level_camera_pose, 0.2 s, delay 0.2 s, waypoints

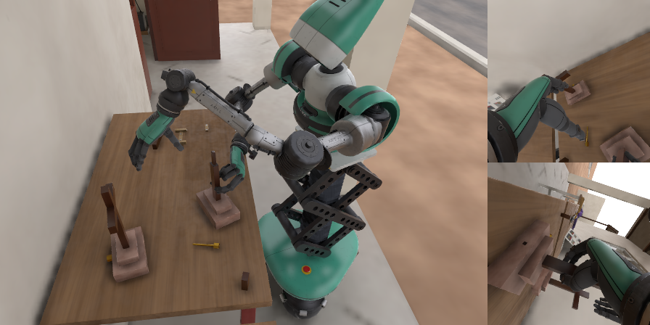R -83 741 746, -79 41 -46, 50 -1 -86, 21, tips 15 27 124, 24 63 125, 6 63 125, -10 43 56, -22 42 51. L -226 560 683, 11 99 1, 91 -10 40, 96, tips 15 12 123, 21 -106 124, 4 -106 125, -13 -107 122, -28 -104 102. Base. Camera 855, 0 65 76, 100 0 0
R479685436421541454550499414021t500500500i500500500m500500500r500500500l500500500 L444640421511599501591490540096t500500500i500500500m500500500r500500500l500500500 B500500500

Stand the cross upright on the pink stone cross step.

R479687436421541454550499414006t502516495i499491497m499492497l501499501 L443640421510599501591490539096
